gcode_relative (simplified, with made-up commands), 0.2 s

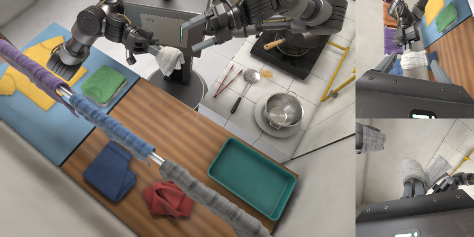R 435 94 1211, 39 92 0, -70 30 -65, 4. L 356 155 1225, 37 -85 -36, -9 35 -93, 90. Base. Camera 841 224 1751, -37 -9 -93, -22 98 -1

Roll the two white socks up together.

T1 G91 G1 X0.0 Y0.0 Z0.0 A0.0 B0.0 C0.0 S0.2
T2 G91 G1 X6.8 Y-2.3 Z5.6 A2.7 B2.6 C6.5 S89.6
